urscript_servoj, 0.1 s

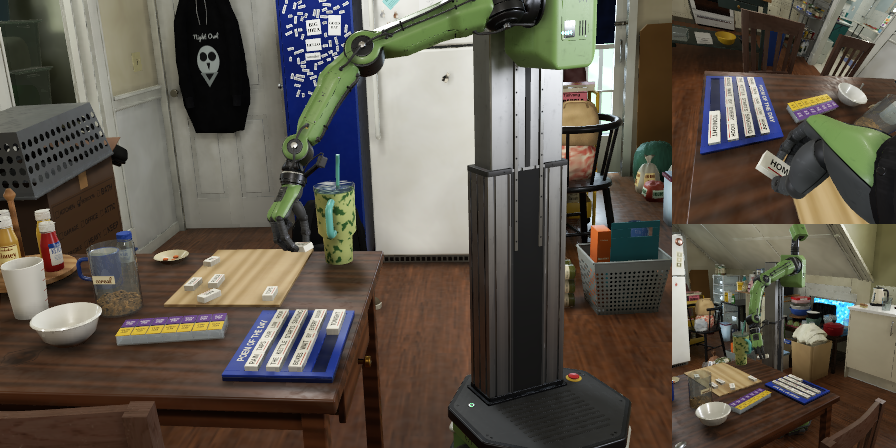R joints -61 66 48 20 135, 55 -709 142, 14 27 -95, 35 -91 -21, 21, tips 15 28 125, 23 65 125, 6 64 126, -10 43 55. Torso joints 857. Base. Camera 1610 -1138 653, -91 31 -28, 34 94 -7
servoj([-1.0643, 1.1447, 0.8444, 0.3499, 2.3631])
rq_move(198)
set_thumb([0.015, 0.028, 0.125])
set_index([0.023, 0.065, 0.125])
set_middle([0.006, 0.064, 0.126])
set_ring([-0.010, 0.043, 0.055])
set_torso([0.857])
set_base([0.000, 0.000, 0.0000])

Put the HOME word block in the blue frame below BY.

servoj([-1.0623, 1.1450, 0.8435, 0.3497, 2.3622])
rq_move(238)
set_thumb([0.016, 0.041, 0.122])
set_index([0.022, 0.058, 0.123])
set_middle([0.006, 0.058, 0.123])
set_base([0.060, -0.002, -0.0665])
